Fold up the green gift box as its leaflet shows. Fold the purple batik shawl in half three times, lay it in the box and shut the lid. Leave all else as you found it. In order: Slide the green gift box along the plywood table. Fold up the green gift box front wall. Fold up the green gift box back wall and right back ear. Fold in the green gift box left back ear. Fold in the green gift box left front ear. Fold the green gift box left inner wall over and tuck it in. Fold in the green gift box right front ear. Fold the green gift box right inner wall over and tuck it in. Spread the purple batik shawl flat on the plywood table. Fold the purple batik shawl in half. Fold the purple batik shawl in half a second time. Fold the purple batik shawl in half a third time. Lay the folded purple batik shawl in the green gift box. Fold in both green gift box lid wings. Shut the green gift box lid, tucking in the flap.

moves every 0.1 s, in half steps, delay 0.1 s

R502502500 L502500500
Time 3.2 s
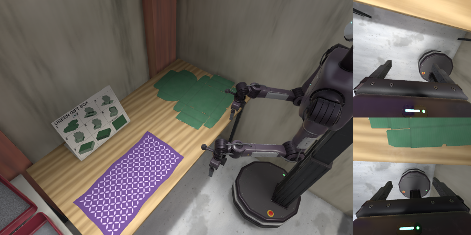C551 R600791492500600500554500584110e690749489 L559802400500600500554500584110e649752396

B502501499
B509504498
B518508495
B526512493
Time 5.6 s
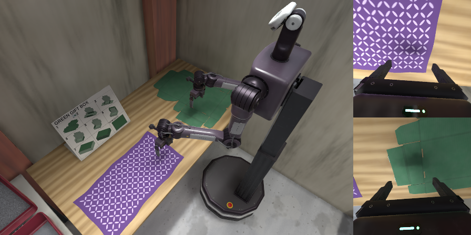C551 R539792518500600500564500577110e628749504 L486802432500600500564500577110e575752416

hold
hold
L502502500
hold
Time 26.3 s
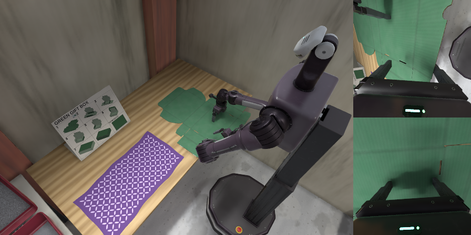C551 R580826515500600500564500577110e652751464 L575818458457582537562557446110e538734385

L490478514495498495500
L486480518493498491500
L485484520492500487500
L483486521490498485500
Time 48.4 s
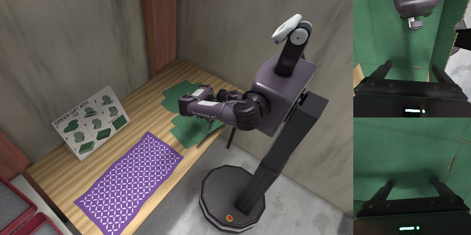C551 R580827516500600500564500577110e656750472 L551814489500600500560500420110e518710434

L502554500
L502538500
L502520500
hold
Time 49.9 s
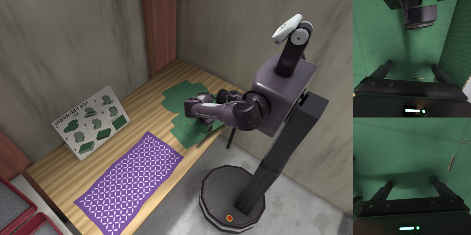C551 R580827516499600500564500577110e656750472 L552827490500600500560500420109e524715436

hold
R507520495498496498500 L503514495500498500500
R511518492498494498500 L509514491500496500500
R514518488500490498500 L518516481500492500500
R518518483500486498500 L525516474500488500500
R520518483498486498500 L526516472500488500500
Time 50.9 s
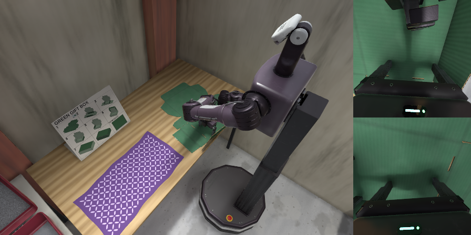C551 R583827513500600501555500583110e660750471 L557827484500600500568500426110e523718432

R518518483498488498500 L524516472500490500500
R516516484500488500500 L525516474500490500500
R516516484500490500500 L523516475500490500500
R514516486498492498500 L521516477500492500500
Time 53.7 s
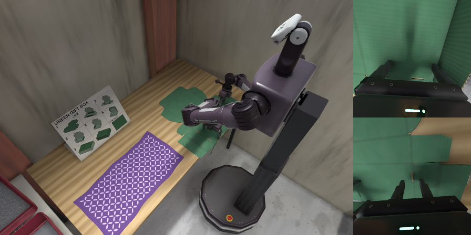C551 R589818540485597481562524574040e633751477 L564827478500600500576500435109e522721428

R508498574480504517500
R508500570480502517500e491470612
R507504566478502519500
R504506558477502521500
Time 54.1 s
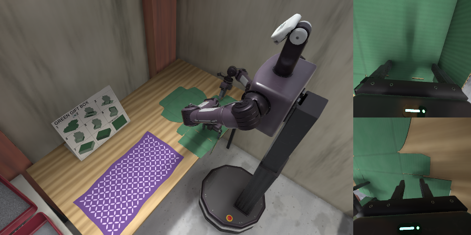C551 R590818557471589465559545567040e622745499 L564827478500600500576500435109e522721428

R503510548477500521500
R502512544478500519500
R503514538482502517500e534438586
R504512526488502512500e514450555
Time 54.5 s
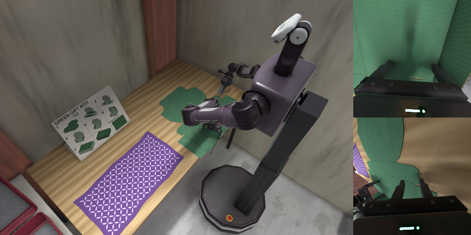C551 R590820568458576450550565557040e632734524 L564827478500600500576500435109e522721428

R501508508491500509500e501466534
Re498484516
hold
hold
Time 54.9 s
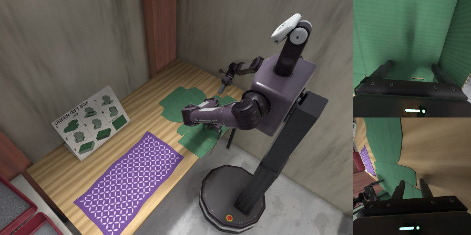C551 R590821570454570446547571553040e634726533 L564827478500600500576500435109e522721428

hold
L511516488
L514516486
L514514484502500502500
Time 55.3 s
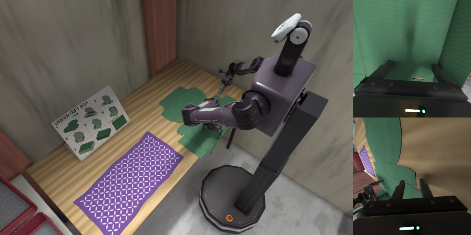C551 R590821571454571446547571553040e634726533 L565827477500600500576500435110e522721428

L512514486503500506500
L505514491505498507500
L503514492507500509500
L503514492510500511500
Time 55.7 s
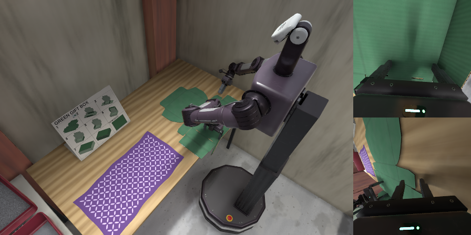C551 R590821570454571446547571553040e634726533 L566827477497600502576504435109e523721427

L503514492510500513500
L503516492510498513500
L503516492510500511500
hold
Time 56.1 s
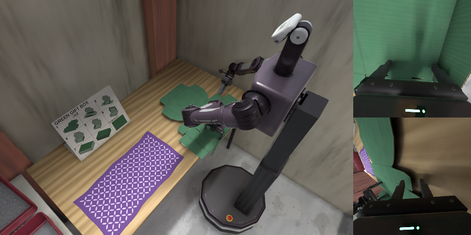C551 R591821570454571446547571553040e634726533 L566826476490599508576513436109e522722427

L503518492
hold
hold
R495500491e495512491 L503516492
R488500484e489526475
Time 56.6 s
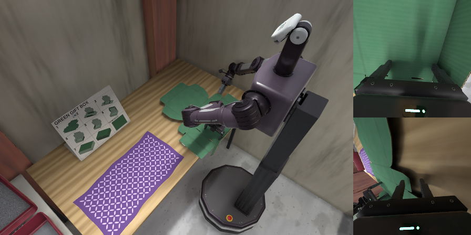C551 R590821570454571446547571553040e634727532 L566826476489599509575514436109e522722427

R480500472502500500500e480536460
R477500465e475538453
R479500469502500500500e479528463
R485500478
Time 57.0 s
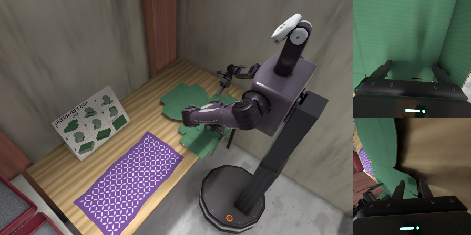C551 R586821565454572447547570554040e630733525 L566826476489599509575514436109e522722427

hold
R497502492 L501514494
hold
R499500496 L501514494503500504500
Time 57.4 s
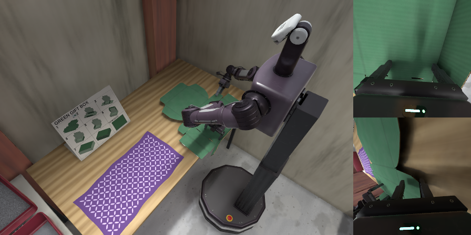C551 R584821563454572447547570554040e628735522 L566826476489599509575514436109e522722426

hold
hold
L501518494500500500500
L501518494498500498500
L501520494495500497500
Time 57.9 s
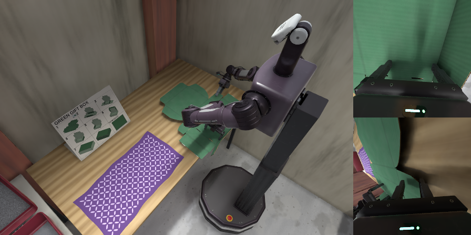C551 R584821563454572447547570554040e628735522 L566826476490599509576513436109e522722426

L501520494495500495500
L501518494495500493500
L501518494493500493500
R502500498 L501518494495500495500
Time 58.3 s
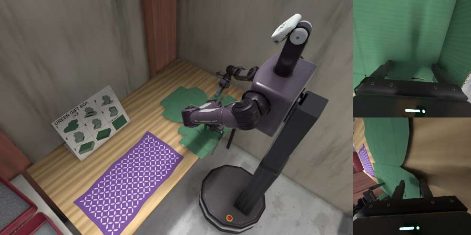C551 R584821563454572447547570554040e628735522 L566827476498600502576503435109e522722427

L501518494497500496500
L501516494498498498500
hold
hold
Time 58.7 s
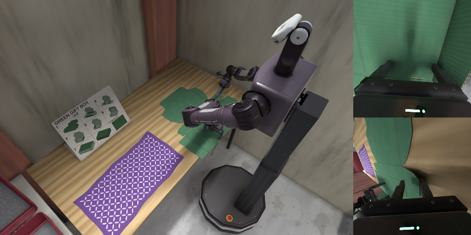C551 R585821563454572447547570554040e628735522 L566827476500600500576500435109e523722427

hold
Re508494511 L501518494
Re517486522
Re520482526
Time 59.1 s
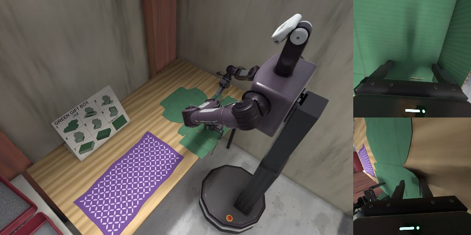C551 R585821563454572447547570554040e629735522 L566827476500600500576500435110e523722427

Re518480528
R498496498500498498500e511484525
R495490495499496494500e502490514
R492482489501494490500e492494503
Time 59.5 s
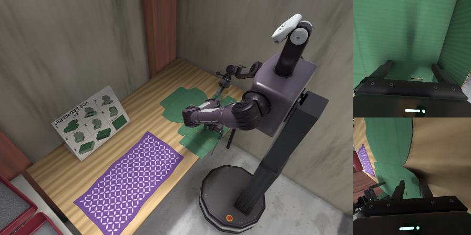C551 R584820563456572447547569555040e632731528 L566827476500600500576500435110e523722427

R488476486500492486500e481498497
R483474482501490480500e473502492
R483474480503488475500e466504489
R483478482506488473500
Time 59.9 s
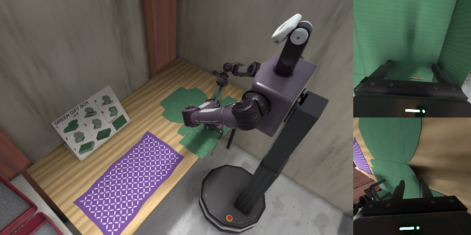C551 R582815560469578445552562559040e629731527 L566827476500600500576500435110e523722427

R484482484508488471500
R484486484510490470500
R484490486510492470500e471494492
R486494486512494470500e475492495
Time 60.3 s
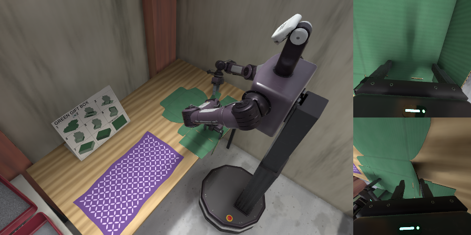C551 R578811556492586450559544567040e621732523 L566827476500600500576500436110e523722427

R488496488514494470500e474498487
R490498489513496474500
R493498493509498481500
R497500496507498489500
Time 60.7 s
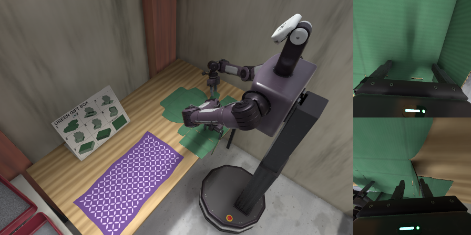C551 R576810554513590459564524573040e615731521 L566827476500600500576500436110e523722427

hold
hold
hold
hold
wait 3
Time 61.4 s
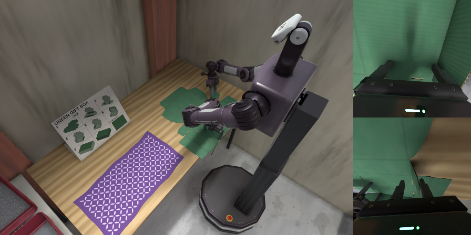C551 R575810554516591461564521574040e615731520 L566827476500600500576500436110e523722427

hold
R500502498505502505495
R498502498510504511500e504526467
R500502498512506512500
R500502498512504512495
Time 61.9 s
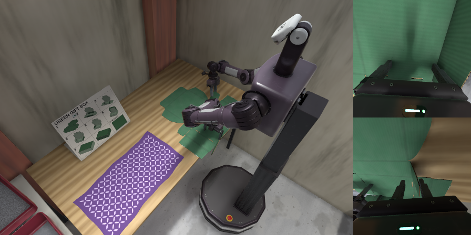C551 R575810554510593465565521573035e615734516 L566827476500600500576500436110e523722427

R500502500512504512495e508526458
R500500500512504512495
R500500498507502507495
R500502498502500502495
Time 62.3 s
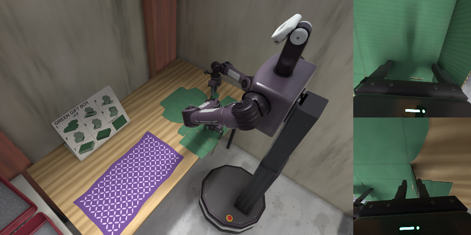C551 R575810554500596473565520573025e617740507 L566827476500600500576500436110e523722427

R500502498500500500495
R500502500500500500495
R500502500500500500495
R500502498500500500495
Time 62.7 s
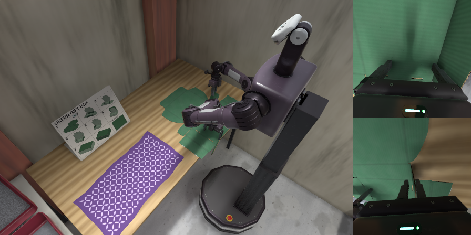C551 R575810554500596473565520573015e617741507 L566827476500600500576500436110e523722427

R500502498500500500495
R500502498500500500496
R500502498498500500497
hold
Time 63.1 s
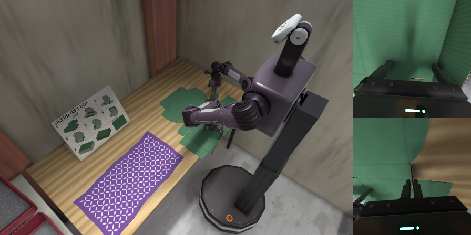C551 R575810554500596473565520573005e617741507 L566827476500600500576500436110e523722427

R500500500500500500497
hold
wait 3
R500500500502500500504
hold
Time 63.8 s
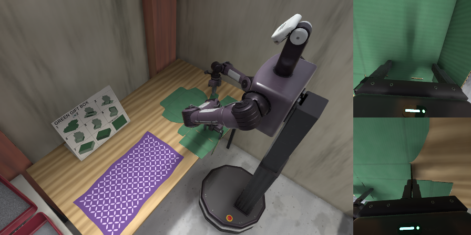C551 R575810554500596473565521573002e617740507 L566827476500600500576500436110e523722427

R502500498505500505500
R506498497508502511500e509518464
R509496493514502514500
R513494490519500518500e524530438
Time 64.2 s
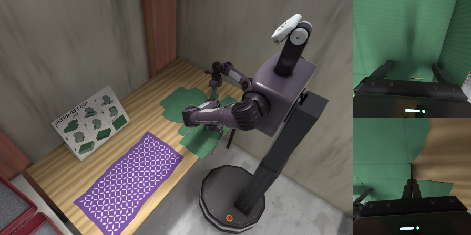C551 R575810554497597475564521574002e617742503 L566827476500600500576500436110e523722427

R514494488519500520500e534528437
R516494488519500518500e543526444
R516496488517500518500e551522448
R516496486517498518500e554518450
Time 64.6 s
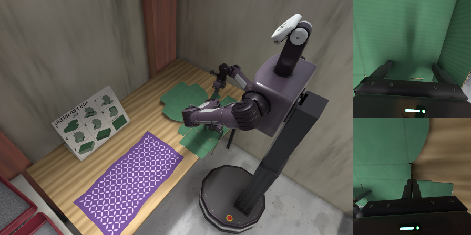C551 R578808551483598488562520576002e624748490 L566827476500600500576500435110e523722427

R516498486516498516500e558514452 L499518494
R518498485514498514500
R518500483512496512500
R518502481512496511500
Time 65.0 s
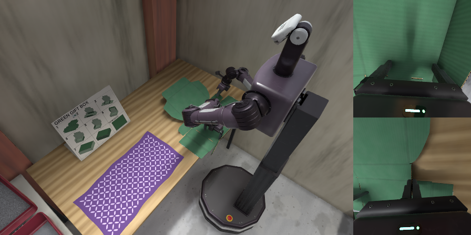C551 R582807549470595501559518579002e641752478 L566827476500600500575500434110e523722427

R519504479509494507500
R521504477507494505500
R519508475505492503504
R519510475504492501500
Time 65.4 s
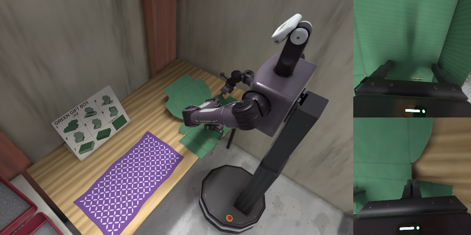C551 R585806546464593508557515581003e650751473 L567827476500600500575500434109e523722427

R520514473502490500504
R522518471501490496500
R520522473501492494504
R520524473501494494500
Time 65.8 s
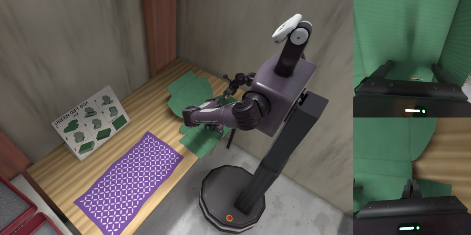C551 R589807543461591512554512583004e658750468 L567827476500600500575500434109e523722427

R520528473501494494500
R521532475501496494500
R519534475501498494500
R515534476503500492500
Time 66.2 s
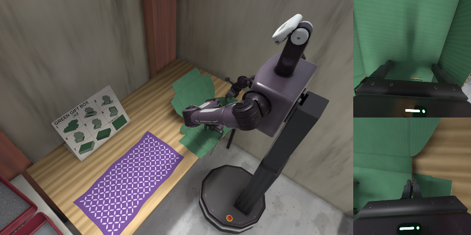C551 R593809539462591515553508584004e665747464 L567827476500600500575500434109e523722427

R511536476503502492500 L495520495
R511536476503504492500
R507538477503508492500
R503536477501512494500
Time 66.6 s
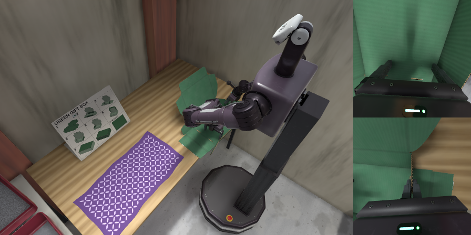C551 R596813535466592521557502582004e674743461 L567827476500600500575500434109e523722427

R501532482499512494500
R500528486497508494500
R499524490497504496500
R497520494497500496500
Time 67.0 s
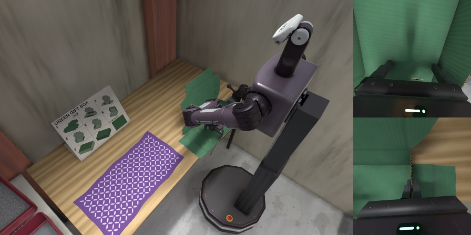C551 R596815532470592525564500577004e677742460 L567827476500600500575500434109e523722427

hold
hold
R499518496498500498507
R503520494498504498500
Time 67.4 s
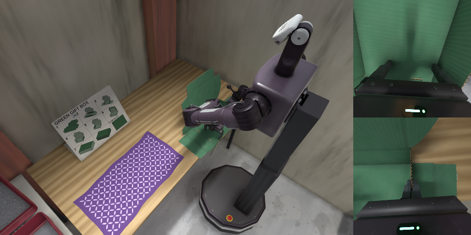C551 R596816532470592526565500576003e677742460 L567827476500600500575500434109e523722427

R507522491498506498500
R511526490498506498500
R511528490498504498500
R509526491500502498500
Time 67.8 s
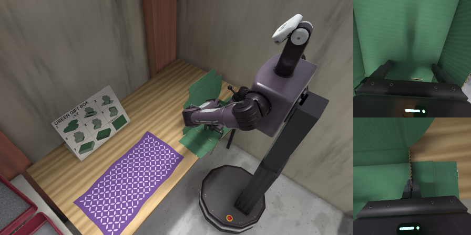C551 R597818531470591528568500573003e678741459 L567827476500600500575500434109e523722427

R509526493
R509528495498500498500
R506528497
R504528497
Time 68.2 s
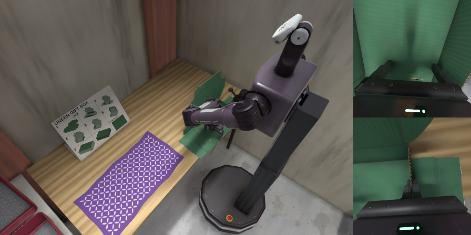C551 R599822529470591528569500573003e679740459 L567827476500600500575500434109e523722427

R502528500 L495520495498496500500
R500528502
R498524502497502496500
R498520502
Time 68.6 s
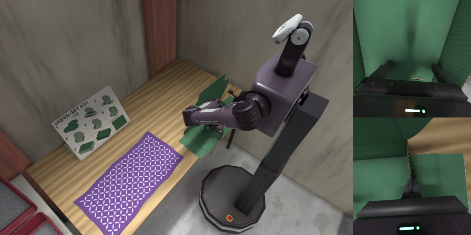C551 R599825529470591528569500573003e678741459 L567827476500600500575500434109e523722427

hold
hold
R500512502498500498500
hold
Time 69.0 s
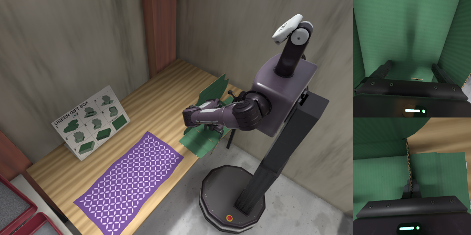C551 R599826529471592528569500573003e678741460 L567827476500600500575500434109e523722427

hold
R500512502498502498506
R500516502
R500520502
hold
